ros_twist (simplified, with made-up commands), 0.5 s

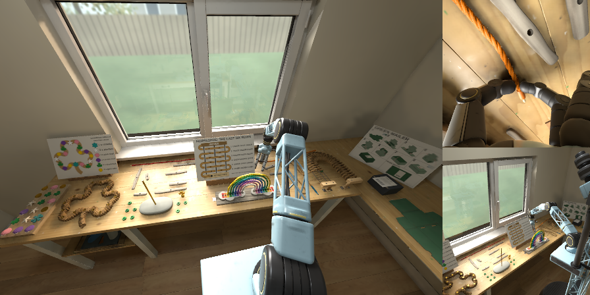R 824 -313 10, -11 8 -99, -80 58 14, 7, tips 0 -13 159, 30 125 157, 0 17 161, -30 125 157. Base. Camera 24 187 906, 75 -14 -65, -19 -98 0

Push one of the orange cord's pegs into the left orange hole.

twist: {linear: {x: 0.000, y: 0.001, z: 0.093}, angular: {x: 0.00, y: 0.00, z: 0.00}}
gripper: {position: 0.000}
thumb: {thumb_x: 0.000, thumb_y: 0.014, thumb_z: -0.010}
index: {index_x: 0.000, index_y: -0.007, index_z: 0.005}
middle: {middle_x: 0.000, middle_y: -0.027, middle_z: -0.014}
ring: {ring_x: 0.000, ring_y: -0.006, ring_z: 0.006}
cmd_vel: {linear: {x: 0.000, y: 0.000}, angular: {z: 0.000}}
